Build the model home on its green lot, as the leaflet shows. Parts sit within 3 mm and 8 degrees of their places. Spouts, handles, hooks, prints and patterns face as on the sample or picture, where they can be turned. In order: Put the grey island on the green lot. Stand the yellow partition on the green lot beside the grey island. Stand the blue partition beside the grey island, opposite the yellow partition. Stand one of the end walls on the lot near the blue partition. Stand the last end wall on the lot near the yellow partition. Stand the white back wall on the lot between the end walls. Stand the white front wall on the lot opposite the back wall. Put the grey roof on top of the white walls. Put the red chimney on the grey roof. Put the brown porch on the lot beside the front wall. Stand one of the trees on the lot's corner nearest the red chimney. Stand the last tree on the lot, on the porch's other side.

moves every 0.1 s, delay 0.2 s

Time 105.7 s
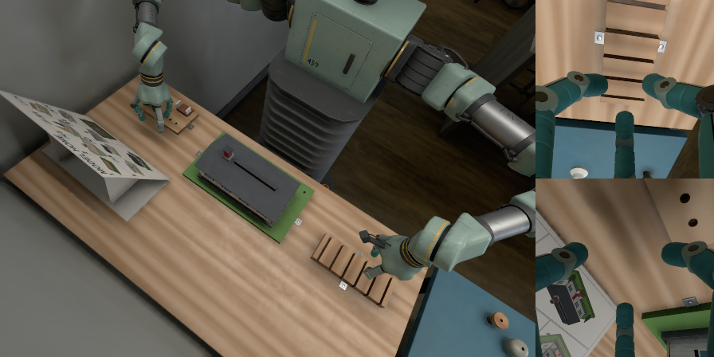C564 R430695388487597480599511492070t500457647i537522646m463522646e434623469 L590673272500600500494500600035t500526646i522487646m478487646e653600300

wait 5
R502498500
hold
hold
hold
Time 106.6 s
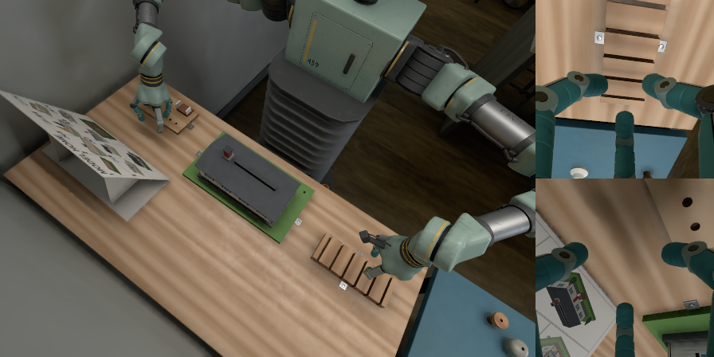C564 R429696388487597480599511491070t500457647i537522646m463522646e435623469 L590673272500600500494500600035t500526646i522487646m478487646e653600300

hold
B496500500
B485500500
R501499502 B468500500
B453501499
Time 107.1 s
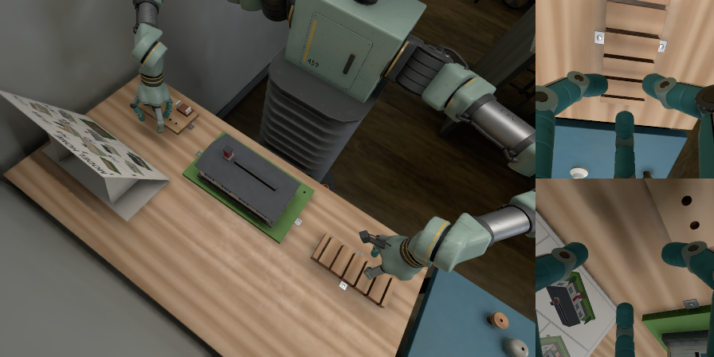C564 R429696388487597480599511491070t500457647i537522646m463522646e435623469 L590673272500600500494500600035t500526646i522487646m478487646e654600300

B443501499
B440501499
B443501500
B453501500
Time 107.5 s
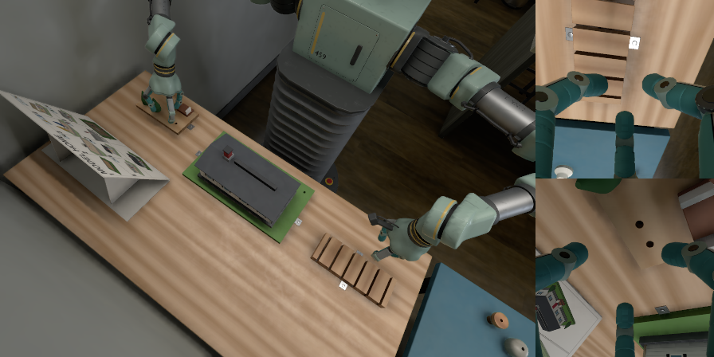C564 R439696402487597480599511491070t500457647i537522646m463522646e444623484 L599673286500600500494500600035t500526646i522487646m478487646e664600314

B467500500
B484500500
hold
hold
